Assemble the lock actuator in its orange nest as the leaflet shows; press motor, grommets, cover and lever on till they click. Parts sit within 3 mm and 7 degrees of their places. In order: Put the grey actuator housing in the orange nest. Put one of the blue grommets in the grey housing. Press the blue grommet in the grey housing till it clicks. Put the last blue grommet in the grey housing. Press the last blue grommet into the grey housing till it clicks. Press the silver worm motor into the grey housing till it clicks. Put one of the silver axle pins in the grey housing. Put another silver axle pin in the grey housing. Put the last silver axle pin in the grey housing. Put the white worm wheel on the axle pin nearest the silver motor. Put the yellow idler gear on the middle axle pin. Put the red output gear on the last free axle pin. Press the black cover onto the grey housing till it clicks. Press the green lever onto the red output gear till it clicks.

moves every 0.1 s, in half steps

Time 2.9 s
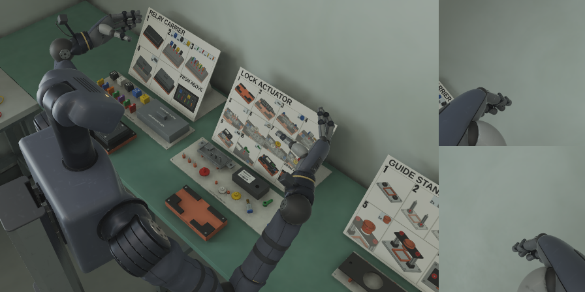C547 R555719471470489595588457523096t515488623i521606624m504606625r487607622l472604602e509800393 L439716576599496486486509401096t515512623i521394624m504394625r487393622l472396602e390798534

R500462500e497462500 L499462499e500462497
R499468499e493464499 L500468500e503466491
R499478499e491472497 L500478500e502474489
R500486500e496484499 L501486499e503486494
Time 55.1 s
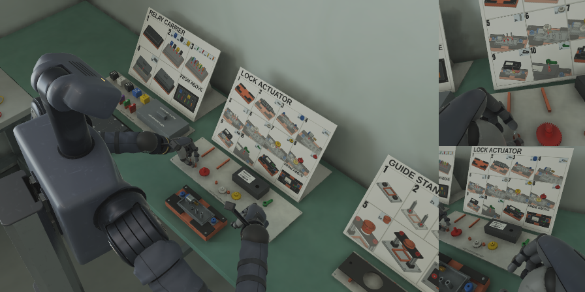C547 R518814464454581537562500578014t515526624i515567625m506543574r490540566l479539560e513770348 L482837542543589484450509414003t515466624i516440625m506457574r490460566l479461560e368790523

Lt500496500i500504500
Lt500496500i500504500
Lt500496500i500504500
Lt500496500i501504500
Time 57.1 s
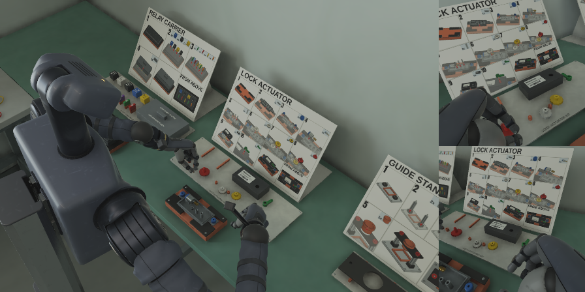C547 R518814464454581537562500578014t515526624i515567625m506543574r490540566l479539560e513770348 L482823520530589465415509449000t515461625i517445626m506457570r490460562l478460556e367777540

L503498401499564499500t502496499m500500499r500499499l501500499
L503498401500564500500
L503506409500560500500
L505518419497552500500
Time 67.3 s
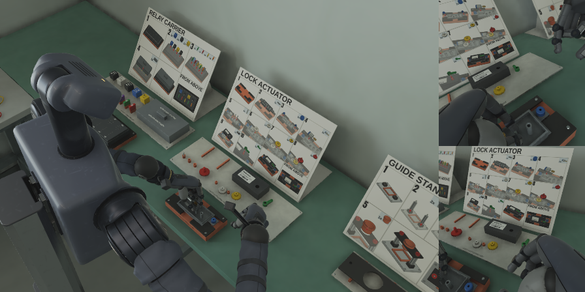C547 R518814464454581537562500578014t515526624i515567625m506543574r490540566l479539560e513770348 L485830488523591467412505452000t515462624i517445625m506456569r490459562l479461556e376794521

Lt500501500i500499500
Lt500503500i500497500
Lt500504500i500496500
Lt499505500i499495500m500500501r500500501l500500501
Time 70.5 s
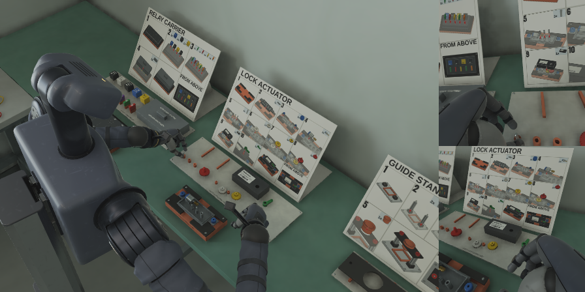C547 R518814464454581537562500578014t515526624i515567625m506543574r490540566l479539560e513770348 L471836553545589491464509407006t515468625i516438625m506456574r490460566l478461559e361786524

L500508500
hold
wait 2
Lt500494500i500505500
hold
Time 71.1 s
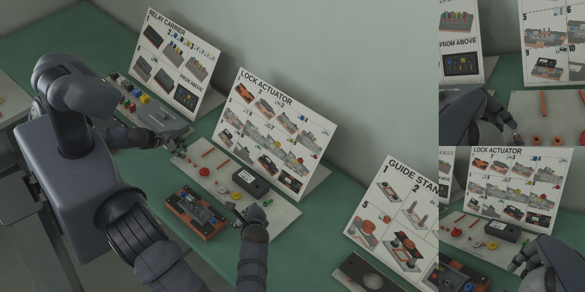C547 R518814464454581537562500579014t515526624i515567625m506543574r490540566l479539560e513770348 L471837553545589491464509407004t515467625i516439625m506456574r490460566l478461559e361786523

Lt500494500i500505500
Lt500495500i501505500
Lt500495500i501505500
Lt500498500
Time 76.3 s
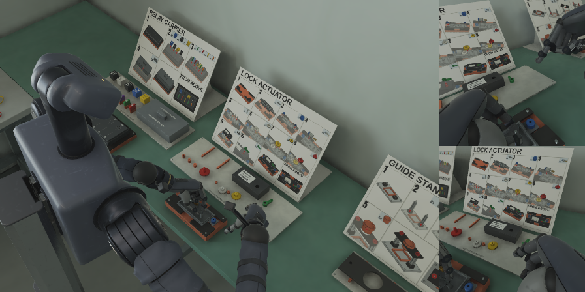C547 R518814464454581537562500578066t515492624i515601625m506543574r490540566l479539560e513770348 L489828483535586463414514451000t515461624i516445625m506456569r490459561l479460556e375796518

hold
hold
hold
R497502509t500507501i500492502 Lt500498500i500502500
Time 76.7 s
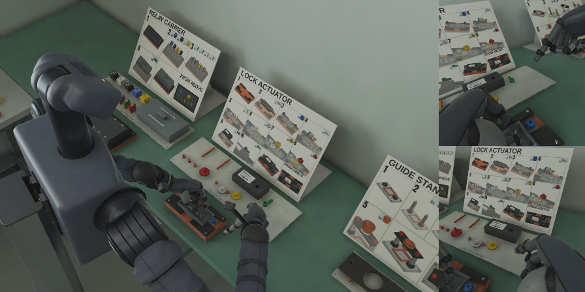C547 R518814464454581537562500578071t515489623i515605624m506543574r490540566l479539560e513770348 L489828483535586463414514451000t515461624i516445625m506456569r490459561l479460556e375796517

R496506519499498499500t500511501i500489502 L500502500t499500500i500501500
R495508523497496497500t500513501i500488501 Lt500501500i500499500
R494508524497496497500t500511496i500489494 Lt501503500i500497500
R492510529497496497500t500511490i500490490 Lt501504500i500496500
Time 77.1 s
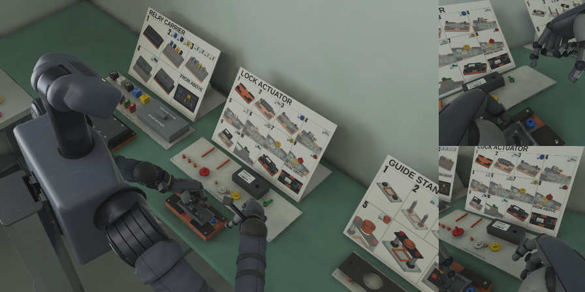C547 R517816469454582535560500580048t516503624i515589624m506543574r490540566l479539560e514774353 L489829483535586463414514451000t515463625i516443625m506456569r490459561l479460556e375796517

R491512536497494497500t500512483i500488483 Lt500508500i499492500m500500501r500500501l500500501
R491514541498492496500t500510486i501490487 Lt500509500i499491500m500500502r500500502l500500502
R491516544497492494500t501512492i502490493 L500496500m500500502r500501503
R489516544497492494500t501510497i501490499 L499478501t500504500m500500502r500501503l500500502
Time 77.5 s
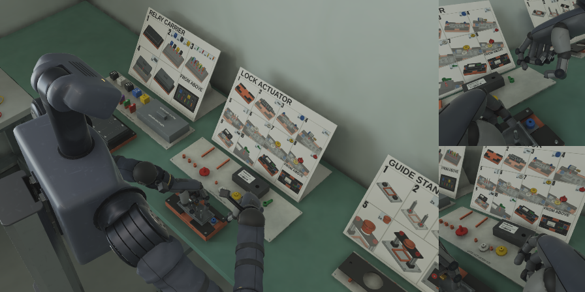C547 R515819478455584530555500583023t516520607i517573608m506543574r490540566l479539560e515779362 L489828483535586462414514451012t516472625i515434625m506456571r490460564l478460557e375796517

R489516544497494494500t501512499i501489500 L495458509m500500502r500500502
R489516544497494494500i501495500 L477450536497502503500m500500502r500500502
R490514546497492494500i501496500 L457454566493504504500m500500502l500501501
R489516547497492494500t500495500i500497499 L443470584490508505500
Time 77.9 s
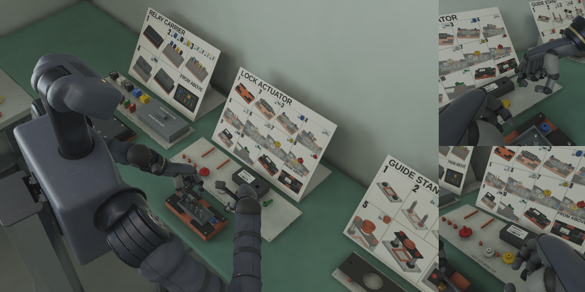C547 R513823488457587525550500586009t517530606i518565608m506543574r490540566l479539560e515783373 L482818493532585459412510453014t515473625i515433626m507456574r490460566l478460559e371789527

R489516547497492494500t500495499i501494498m500500499r500500499l500501498 L439486591489508503500l501501501e441386601
R490516546497494494500t501501500i500499500m500500501r500500501l500501500 L436490594489508503500
R491516544497494494500i500501501m500500501r500500501 L438490593490508505500
R490516543497492494500t500504500 L442490588489506506500
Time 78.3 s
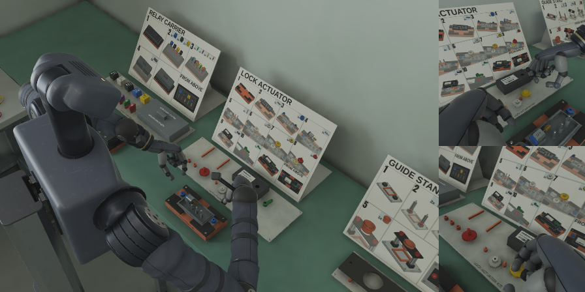C547 R511827498459589521545500589009t518529606i518563608m506543574r490540566l478540559e515785384 L468816513527583451410504458014t515474625i515433626m507456574r490460566l479461560e359762547

R491516541498492496500t500500499i500499500r500500499 L447492579490506505500
R491516541498494496500t500501500i500501500r500500499 L460494564493504504500
R491518538498494496500i500501500 L472496545494502503500
R493516534500494494500 L485498522
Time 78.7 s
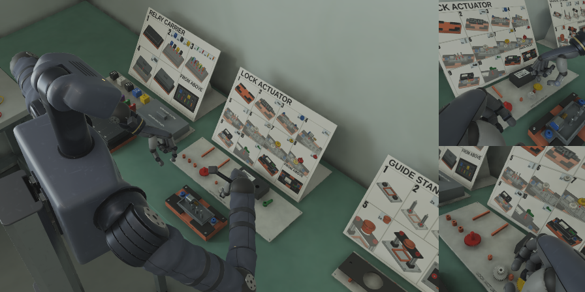C547 R509831507460590517540500591008t518530606i518564608m506543575r490540566l478540560e514786395 L460814525524581446409500459014t515474625i515433626m507456574r490460566l479461560e357739555

R491514530498496496500r500500501
R494514521498498496500 L500500497
R498514511500498497500
R499514507
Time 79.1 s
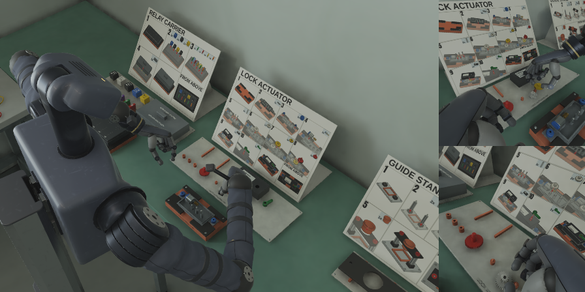C547 R508834511462591516538500592008t518530606i518564608m506543575r490540566l478540560e513787400 L460814525524581446409500460014t515474625i515433626m507456574r490460566l479461560e357738555

R499514507
hold
hold
hold
hold
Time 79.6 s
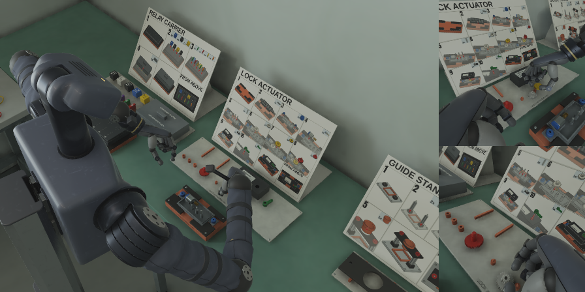C547 R508836512462591516538500592008t518530606i518564608m506543575r490540566l478540560e513787401 L460814525523581446408500460014t515474625i515433626m507456574r490460566l479461560e357738555

R496510504
R495520509
R495526509
R496526507
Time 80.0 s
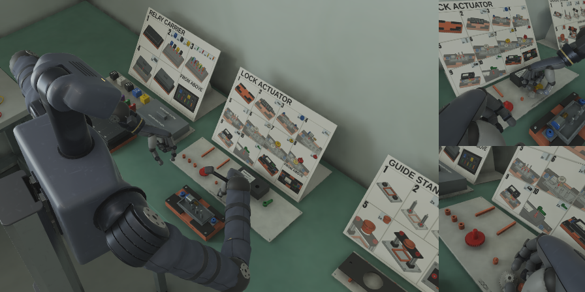C547 R507839513462591516538500592008t518530606i518564608m506543575r490540566l478540560e511788403 L460814525523581446408500460014t515474625i515433626m507456574r490460566l479461560e357738555

R497524503
R499516501
R500508500
hold
hold
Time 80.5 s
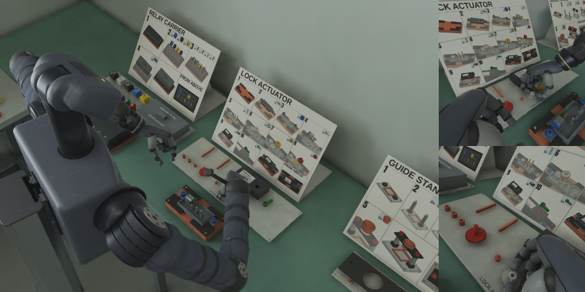C547 R506843514462591516538500592008t518531606i518564608m506543575r490540566l478540560e510789404 L460814525523581446408500460014t515474625i515433626m507456574r490460566l479461560e357738555

Rt499504500i500495500
R501504499
Ri500495500
Rt500502500i501495500
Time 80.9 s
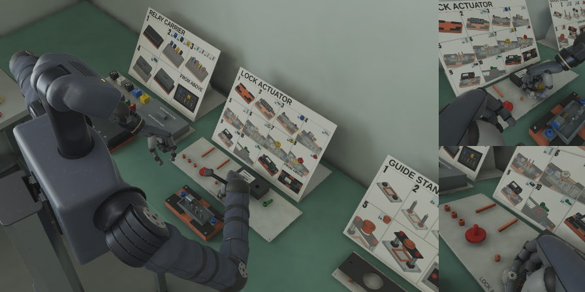C547 R507843514462591516538500592002t518534606i518559608m506543574r490540566l478540560e510789404 L460814525524581446408500460014t515474625i515433626m507456574r490460566l479461560e357738555

Ri500500501
R501504499t500498500i499500500
Rt500500499i500498499m500500499r500500499l501500499
Rt500502499i501496498m500500497r500500497l501500497
R500492497t500503499
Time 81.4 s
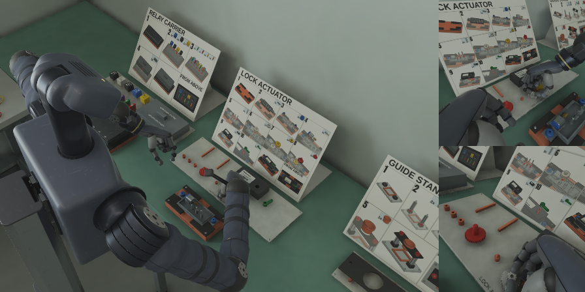C547 R507843514462591516538500592001t518534605i519557607m506543572r490540564l479540558e510789404 L460814525523581446408500460014t515474625i515433626m507456574r490460566l479461560e357738555

R497472497t500504499i500496499m500500497r500500497l501500497
R481454485t500503499i500497499m500500497r500500497e512494478
R456448462500504500500t500502500i500498500m500500497r500500497l500500498
R434454441500506500500t500501500m500500497l500500498
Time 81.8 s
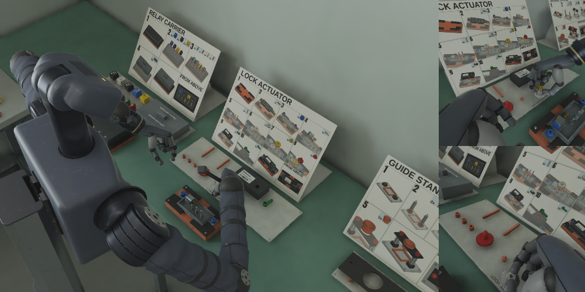C547 R502835510463591516540500592000t518535606i519557608m506543569r490540561l479540555e511789399 L460814525523581446408500460014t515474625i515433626m507456574r490460566l479461560e357738555

R424460432500506500500t500502499r500501498l500501499
R421470432500504500500m500501498l500501499
R426480436499504501500t501503498i501497498
R442496451499504501500m500501498r500501498l500500499
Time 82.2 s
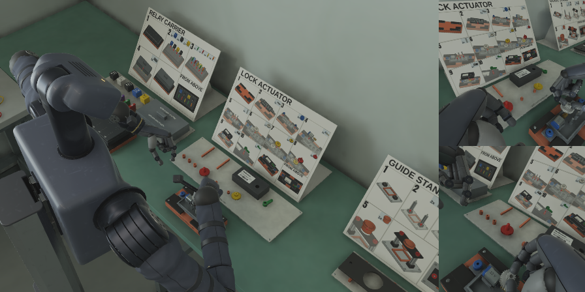C547 R484828494464591518544500590001t518535605i519557608m507544566r490541559l479541554e504793385 L460814525523581446408500460014t515474625i515433626m507456574r490460566l479461560e357738555

R468516473t501504499i501496498m500500498l500501498
R486522489t500503499i500497498m500500498
Rt500501500i500498499m500500499r499501499
R500502500m500500501r499501501l500499501
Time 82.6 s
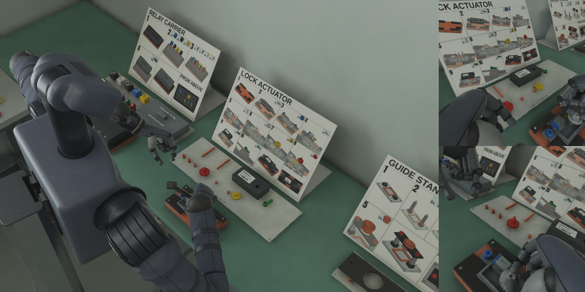C547 R481831491463591518544500590001t518534606i519557608m507544564r490542558l478542552e501795381 L460814525523581446408500460014t515474625i515433626m507456574r490460566l479461560e357738555

Rm500500503r500500502l501499502
Ri500499499
R503500500500496500500
R504502501499492499500t500503499i501498499r500500501l500500501
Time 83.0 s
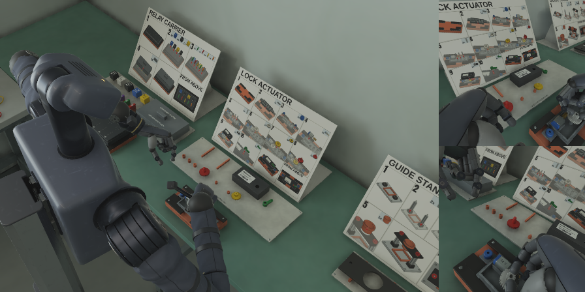C547 R482831491463591517542500591001t518534606i518557607m507544567r490542560l479541554e502794381 L460814525524581446408500460014t515474625i515433626m507456574r490460566l479461560e357738555

R504504501499490499500
R503504500
R501506499
R500508500
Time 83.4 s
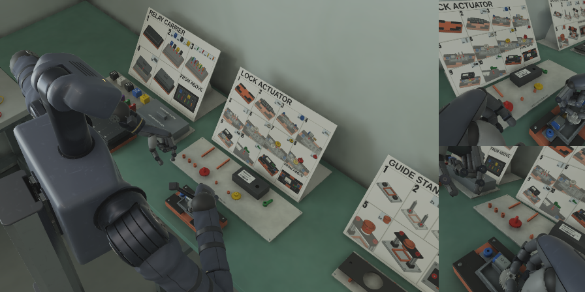C547 R482832491463592515539501592001t518535606i519557608m507544567r490542560l479541555e503793382 L460814525523581446408500460014t515474625i515433626m507456574r490460566l479461560e357738555

R500508500
R500508500
R500510500
R500510500
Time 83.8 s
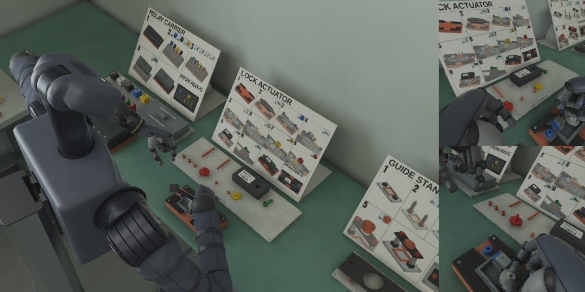C547 R482834491463592515539501592001t518535606i519557608m507544567r490542560l479541555e503794382 L460814525523581446408500460014t515474625i515433626m507456574r490460566l479461560e357738555

R499508499
hold
hold
hold
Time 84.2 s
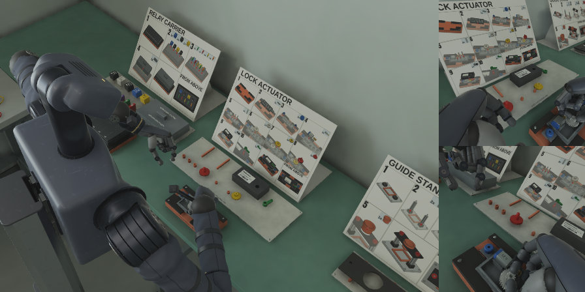C547 R482835491463592515539500592001t518535606i519557608m507544567r490542560l479541555e503794382 L460814525523581446408500460014t515474625i515433626m507456574r490460566l479461560e357738555

R500502500t500501500i500499500
Rt500499500i500499500
Rt500498500i500502500
Rt500497501i500503500
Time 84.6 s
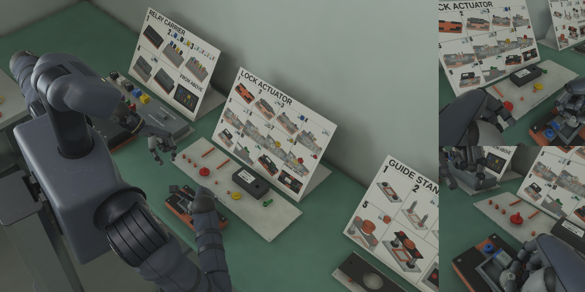C547 R482835491463592515539500592003t518533606i519558608m507544567r490542560l479541555e503794382 L460814525523581446408500460014t515474625i515433626m507456574r490460566l479461560e357738555

Rt500496500i500504500
Rt500496500i499505500m500500502r500500501l500499501
Rt500497500i499504500m500499504r500499503l500500502
R500498500t500499500i499504500m500499505r500498503l500500502
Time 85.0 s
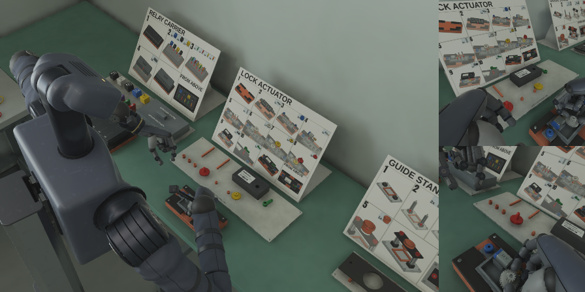C547 R482835491463592515539500592010t518529606i518563608m507544570r490541562l478540556e503794382 L460814525523581446408500460014t515474625i515433626m507456574r490460566l479461560e357738555

R500484500m500500504r500499503l500500502
R504466501500504500500i499501500m500500503
R523458508500522500500r500500502l500500502
R543462516501544501500e480514509
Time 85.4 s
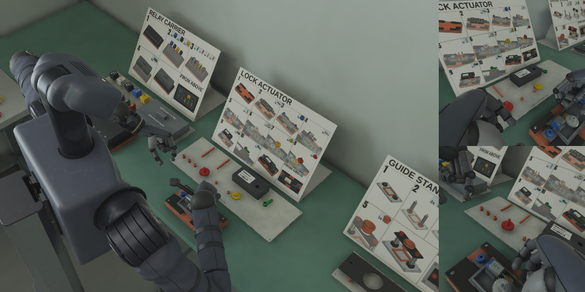C547 R486828493465592520550500587010t518529606i517565608m507543574r490540565l478540558e502794382 L460814525523581446408500460014t515474625i515433626m507456574r490460566l479461560e357738555

R557478521502558504500e465522517
R567494525503562503500l501499501
R569504526501564501500
R567506528501566501500
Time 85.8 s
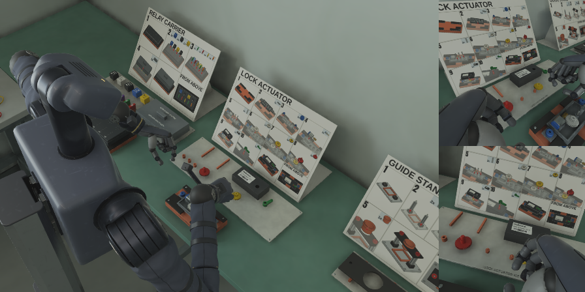C547 R500827499476590535584501555010t518529606i517565608m507543574r490540566l479539559e493799387 L460814525523581446408500460014t515474625i515433626m507456574r490460566l479461560e357738555

R567506528503566500500
R565512528503566500500e450514562
R559524525503564500500e453508565
R547534520501560499500i500499500e454504561
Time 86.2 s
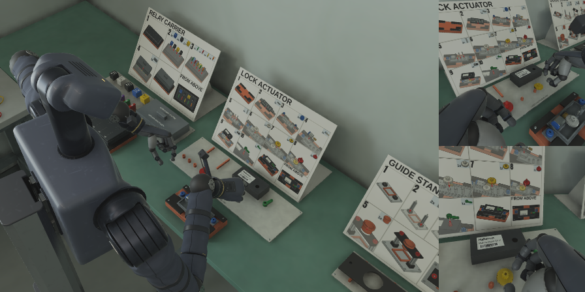C547 R514830504494589545599501510010t518529606i517565608m507543574r490540566l479539559e482803400 L460814525523581446409500460014t515474625i515433626m507456574r490460566l479461560e357738555

R524538512501540499500
R507534504501520499500
R500520500
R500506500
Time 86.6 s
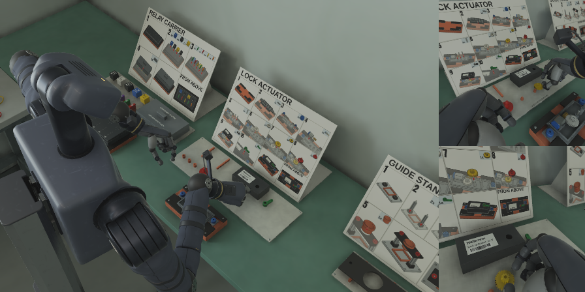C547 R517836506501589546600501496010t518529606i517564608m507543574r490540566l479539559e477803405 L460814525523581446408500460014t515474625i515433626m507456574r490460566l479461560e357738555

hold
hold
R504508507
R509516511
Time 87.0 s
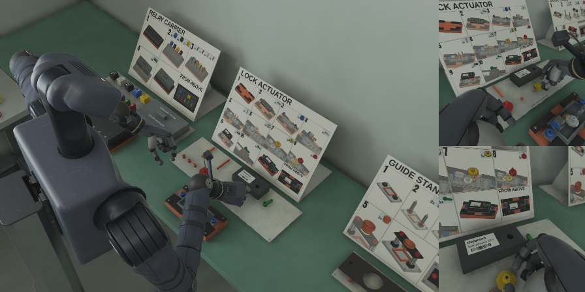C547 R517837506501589545600500496010t518529606i517564608m507543574r490540566l479539559e477803406 L460814525523581446408500460014t515474625i515433626m507456574r490460566l479461560e357738555

R512522511
R509526508
R504524504
R500516500
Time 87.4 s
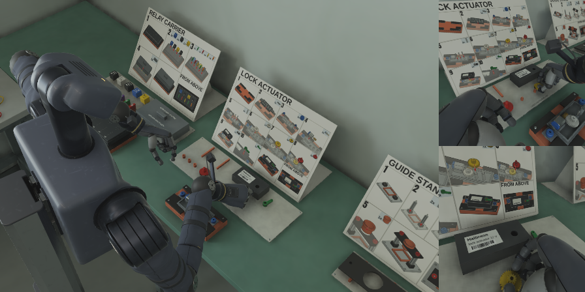C547 R519842508501589545600500496010t518529606i517564608m507543574r490540566l479539559e477803407 L460814525523581446408500460014t515474625i515433626m507456574r490460566l479461560e357738555

R497508500
hold
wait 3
Rt500504500i501496500
R501502499t500505500i501495500
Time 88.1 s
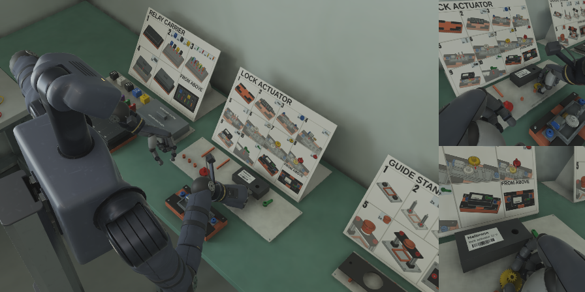C547 R519843508501589546600500496010t518529606i518564608m507543574r490540566l479539559e477803407 L460814525523581446408500460014t515474625i515433626m507456574r490460566l479461560e357738555

Ri501495500
Ri500495500
Rt499497500i500495500
Ri500495500
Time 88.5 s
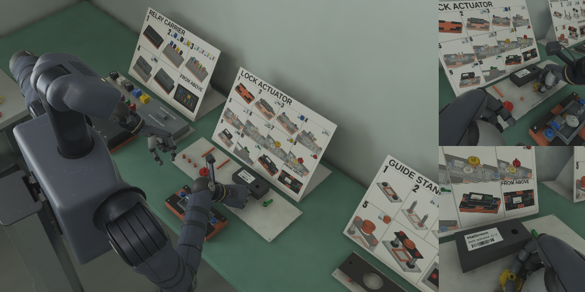C547 R519843508501589546600500496002t518533606i518557608m507543574r490540566l479539559e477803407 L460814525524581446408500460014t515474625i515433626m507456574r490460566l479461560e357738555

Rt500501499i500499499
Rt500505498i500499498m500500498r500501498l500500498
R499498499t500506498m500500497r500500497
R497478497500498500500t500504499i500497499m500500497l501500497
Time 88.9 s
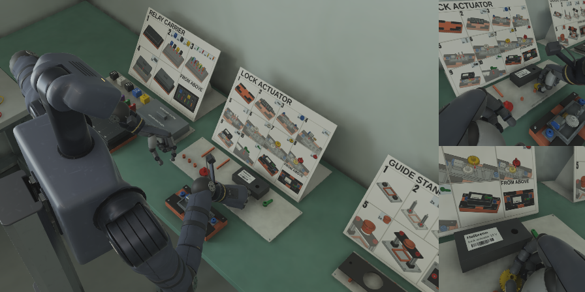C547 R519843508501589545600500496001t518534605i519557607m507543572r490540564l479539558e477803407 L460814525523581446408500460014t515474625i515433626m507456574r490460566l479461560e357738555

R491458495500492500500t500501500i500498500m500500497r500500497
R473452482501466499500m500500497r500500497l500500498e528502452
R451456468500440500500m500500497r500501498e553498418
R438462458500426500500l500501499e562488407
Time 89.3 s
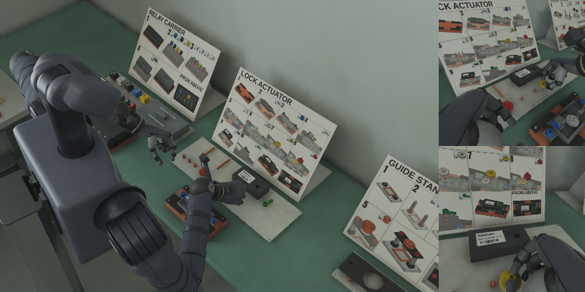C547 R512834504491589544598500520001t518534606i518557608m507544568r491540561l479539555e483803398 L460814525524581446408500460014t515474625i515433626m507456574r490460566l479461560e357738555

R432468455500424500500e568478413
R429474456500424500500t501502499i501497498r499501499l500501499e575468423
R427476458501424501500i501496498m500501499r499501498l500501498e579458437
R428478460500424503500t500503499m500501498
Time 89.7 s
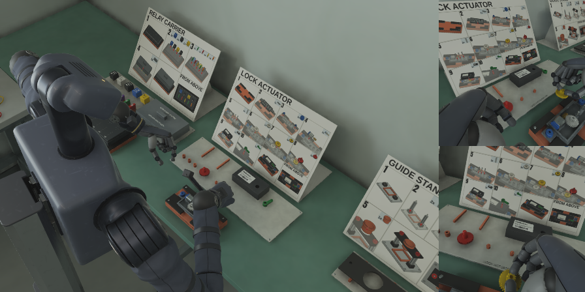C547 R496828494469589533572500569001t518534606i519556608m507544567r490541560l479541554e498797381 L460814525524581446408500460014t515474625i515433626m507456574r490460566l479461560e357738555

R434486460500430503500i501496498m500500497r500501498l500501498
R455504472500456503500m500500497r500501498
R475518485501482501500t500505498i500495497r500501498l500500498
R490516496t500504499i500495498m500501499
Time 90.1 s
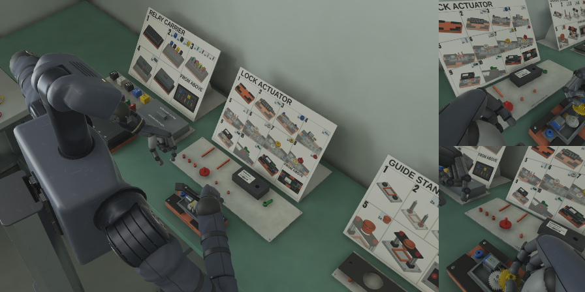C547 R485828488460589521545500589001t518534606i519556608m507544564r490543557l478542552e506791376 L460814525523581446408500460014t515474625i515433626m507456574r490460566l479461560e357738555

Rt500502499i500497499m500500501l501500500
R500502500499500501500t501502499m500500502r500499502l501499502
Rm500499503r500499503
Rl500499502
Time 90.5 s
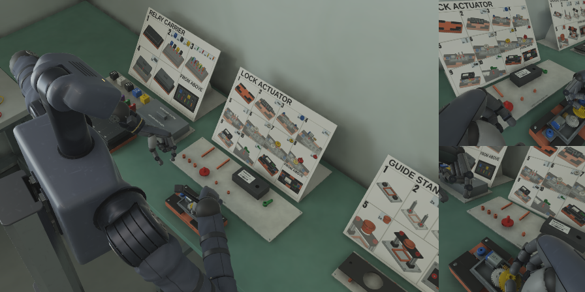C547 R485829488459589520545500589001t518534606i519556608m507544566r490542558l479541553e506791376 L460814525523581446408500460014t515474625i515433626m507456574r490460566l479461560e357738555

R500498500500498500500
R503498500501490501500
R506500503503482503500
R506502503503486503500
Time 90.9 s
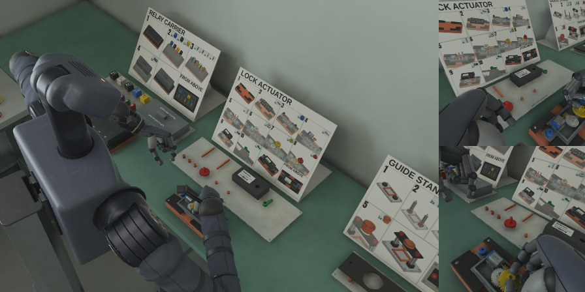C547 R485829488457588518538500592001t518534606i519556608m507544567r490542559l478540554e509789377 L460814525524581446408500460014t515474625i515433626m507456574r490460566l479461560e357738555

R503506500m500500501r500500501l501500501
R501508499
R499508499
R499508499
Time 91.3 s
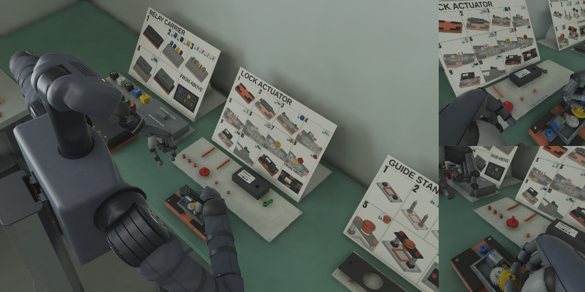C547 R486830488456588517536500593001t518534606i519556608m507544567r490542560l479540555e510788377 L460814525523581446408500460014t515474625i515433626m507456574r490460566l479461560e357738555

R500510500
R501510501
R500508500
R499504499
